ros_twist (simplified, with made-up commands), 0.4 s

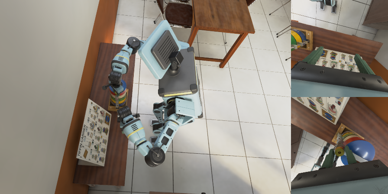R 470 74 281, 0 -1 -100, 69 -73 1, 34. L 390 311 269, -1 -1 -100, 0 100 -1, 100. Base. Camera 354 791 1586, -7 -47 -88, -99 -4 10

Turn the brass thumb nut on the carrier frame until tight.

right_twist: {linear: {x: 0.000, y: 0.000, z: 0.000}, angular: {x: 0.00, y: 0.00, z: 0.01}}
right_gripper: {position: 0.017}
left_twist: {linear: {x: 0.000, y: 0.000, z: 0.000}, angular: {x: 0.00, y: 0.00, z: 0.00}}
left_gripper: {position: 0.100}
cmd_vel: {linear: {x: 0.000, y: 0.000}, angular: {z: 0.000}}
